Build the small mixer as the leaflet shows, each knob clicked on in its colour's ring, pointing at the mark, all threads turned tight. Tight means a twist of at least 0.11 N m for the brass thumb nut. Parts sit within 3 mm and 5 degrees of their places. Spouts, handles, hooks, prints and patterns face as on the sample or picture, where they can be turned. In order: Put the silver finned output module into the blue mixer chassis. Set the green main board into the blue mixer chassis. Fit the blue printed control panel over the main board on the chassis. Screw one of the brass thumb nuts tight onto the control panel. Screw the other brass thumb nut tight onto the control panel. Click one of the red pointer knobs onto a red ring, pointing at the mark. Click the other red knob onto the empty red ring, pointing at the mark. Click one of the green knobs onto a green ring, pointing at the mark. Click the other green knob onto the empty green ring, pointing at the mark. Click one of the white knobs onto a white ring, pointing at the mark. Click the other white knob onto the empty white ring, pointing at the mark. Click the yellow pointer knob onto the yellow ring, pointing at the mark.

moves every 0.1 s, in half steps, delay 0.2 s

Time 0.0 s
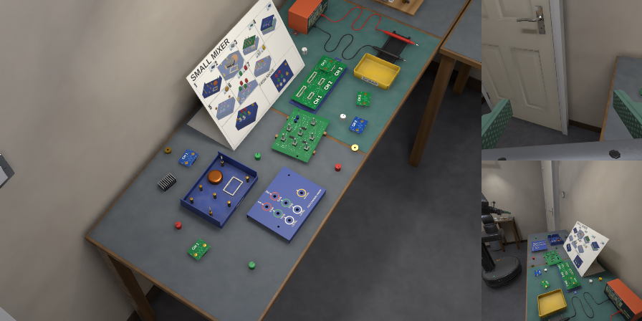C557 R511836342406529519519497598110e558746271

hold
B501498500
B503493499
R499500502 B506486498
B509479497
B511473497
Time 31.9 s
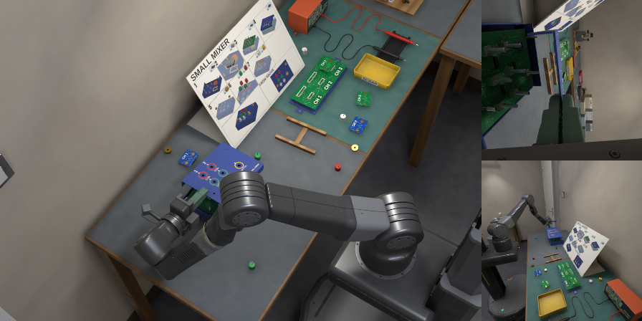C557 R455877470555522581512402518002e488798419

R501516502
hold
R503498500
hold
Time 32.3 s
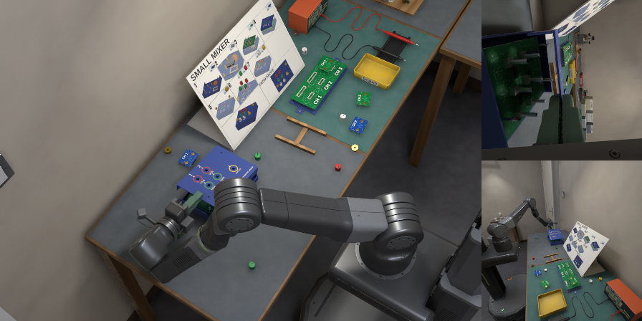C557 R452882470555521581512402517002e484806419

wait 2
R502504499504498499500
R502512499
R502514499
R503512500
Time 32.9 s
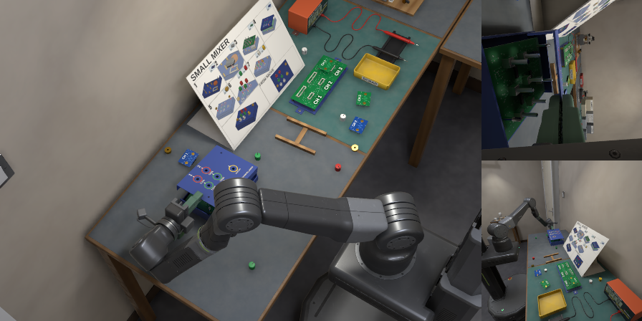C557 R452883470554520582512402517002e484806419

R504514499
R503512500
R503510500502498499500
R503508500
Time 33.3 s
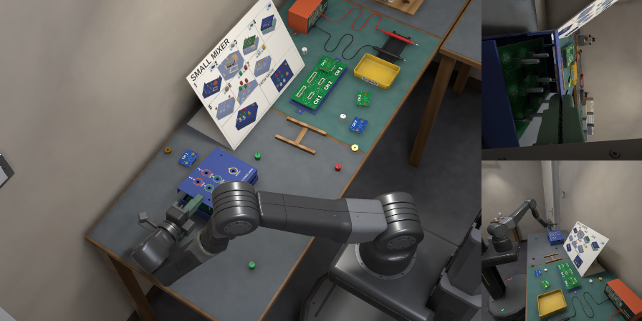C557 R452887470554520582511402516002e483809419

R503504500
hold
hold
R503498500
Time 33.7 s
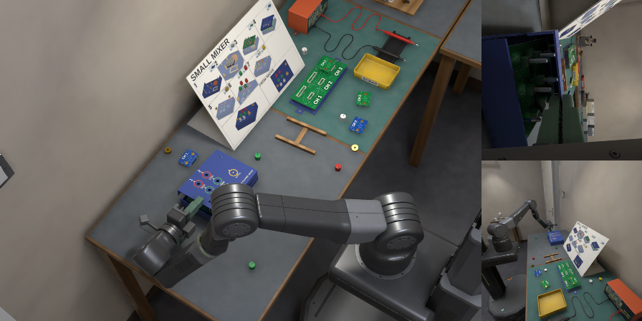C557 R452889470554520582511402516002e482810418

R503502500498502501513
hold
hold
hold
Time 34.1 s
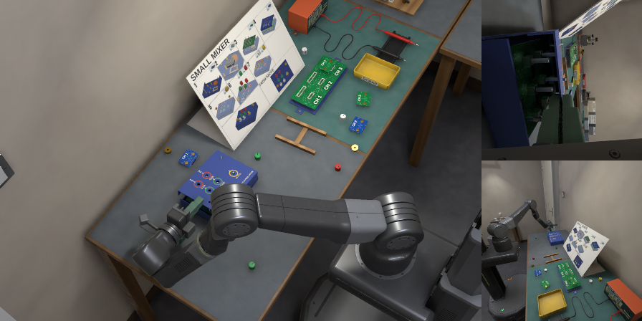C557 R452890470554521581512402517002e482810419

hold
R503504500494500505500
R502510499486500511500
R502514499478500514500
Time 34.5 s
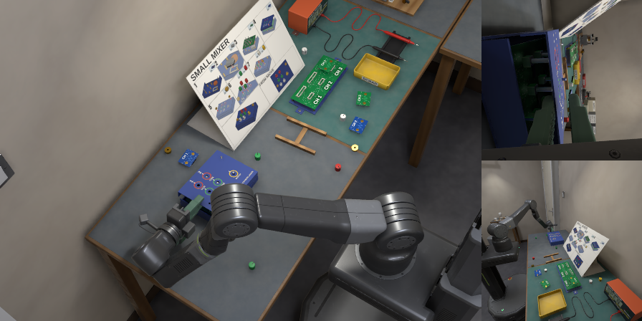C557 R452890470554521581512402517015e482811419

R502516499474500518500
R500514497472500519500
R500510497470500521500
R499508498470500521500
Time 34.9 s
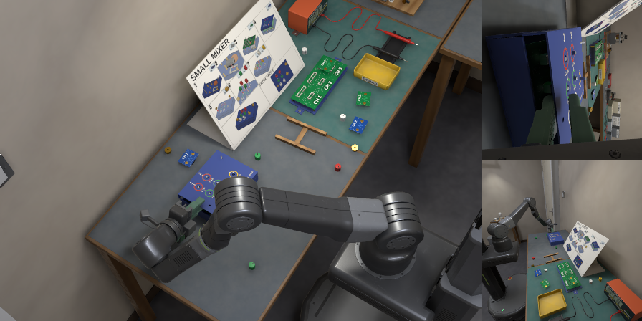C557 R452894469550541576523409534015e485805420

R500506497472500519500
R499504496475500517500
R499502496480500513500
R499504496486500508500
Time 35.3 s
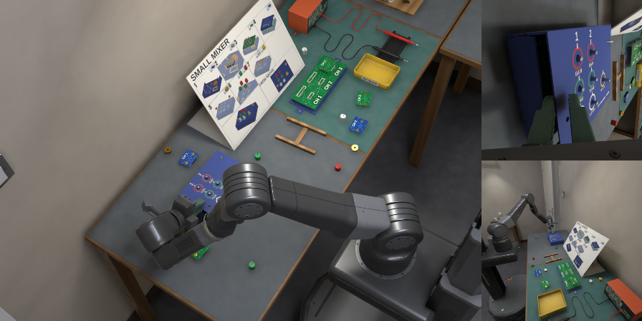C557 R452896469543563565535422552015e490795422

R499504496492500503500
R499504496497500502500
R498502494
R496496488
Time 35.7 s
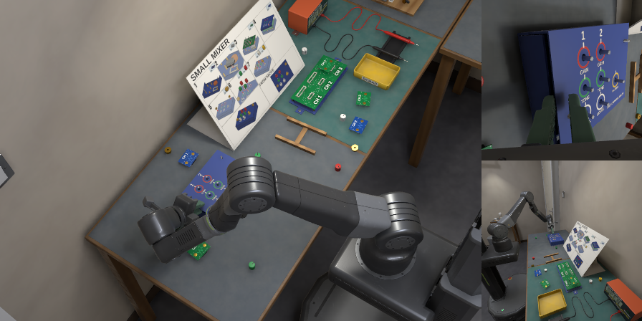C557 R451897468539571559539429559015e492791424

R491488482
R488486479
R491488482
R495492491
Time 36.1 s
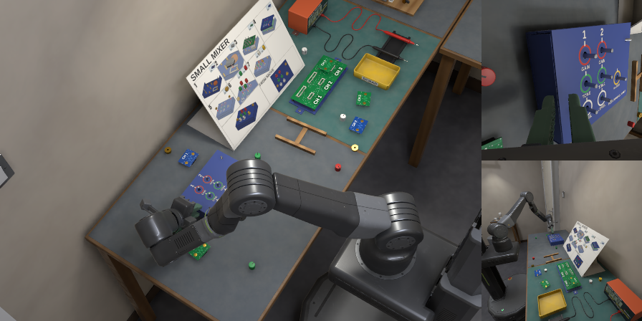C557 R449896464539571559540429559015e492792422

R500494497
hold
hold
R500486500
R500470497
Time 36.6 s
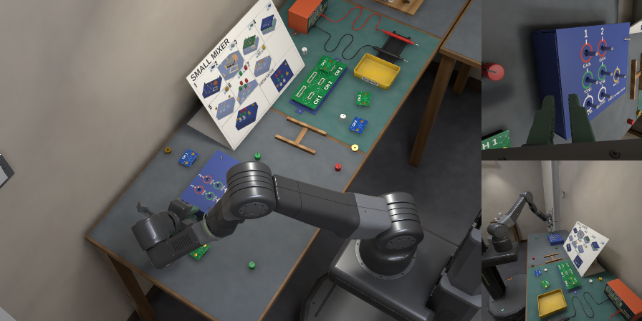C557 R448894462539571559540429559015e492792421

R505450496
R512436499497502500524
R536444510493504498500
R561464523489508499500
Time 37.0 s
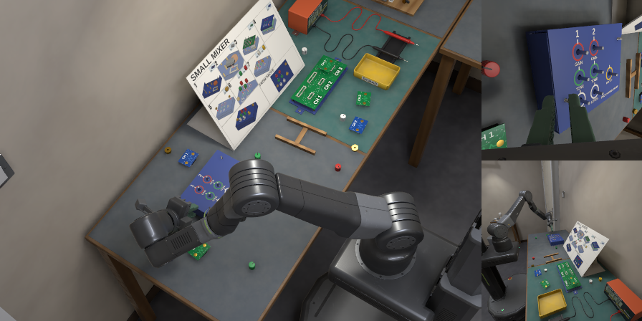C557 R447890462539571559540429559015e495788421

R581486535487512500500
R595498543486516501500
R599504545485518504500
R599504545485520504500
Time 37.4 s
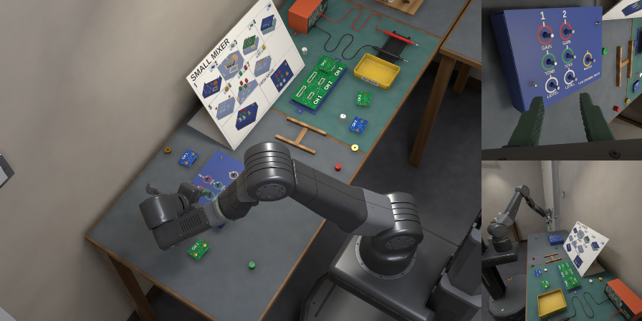C557 R459880466542575551543434561039e504778426

R597502543487522506500
R597502543486524508500
R597504543487526510500
R597504543489530511500
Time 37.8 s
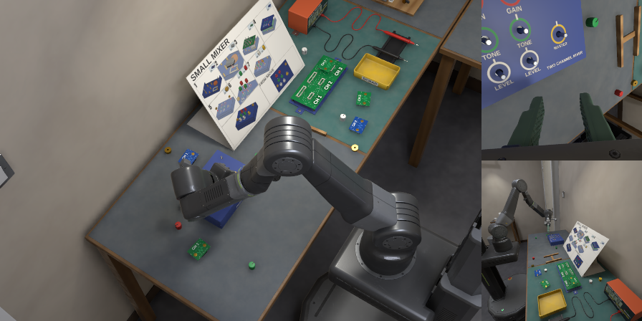C557 R480882476546581536554442561039e514769435

R597504543490532513500
R596502544491534515500
R595502543494536515500
R593504544494540515500
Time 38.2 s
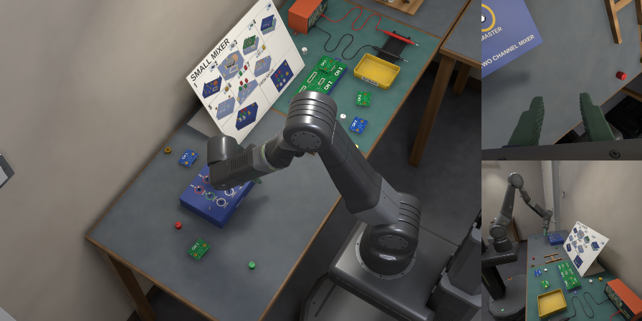C557 R501883486545588518571453552039e526761445

R593504544495542517500
R593504544499544518500
R592502542502546519500
R589502545503546520500
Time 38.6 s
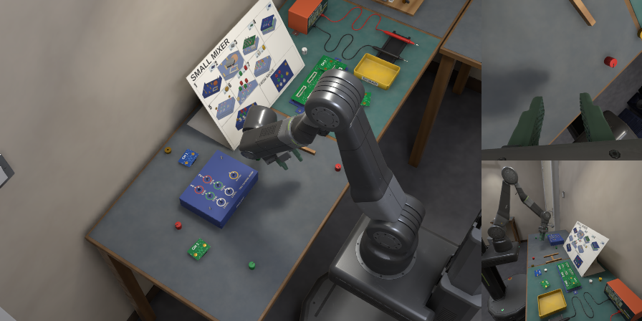C557 R522884496536593501589465530039e539757454

R590504546505548519500
R591504548506550518500
R590504549511550517500
R587508549512548516500
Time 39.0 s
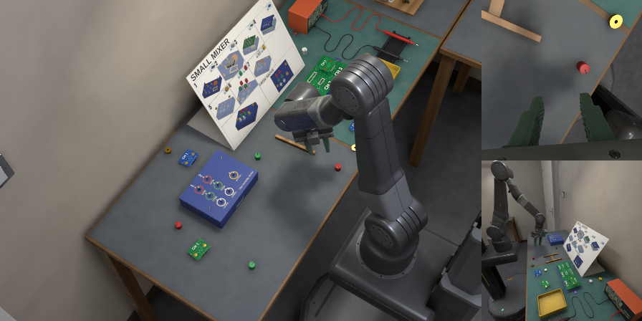C557 R542885506520598492598480495039e553754460

R583524547512546516500
R573542542513540513500
R551562529508528507500
R528572516505514503500
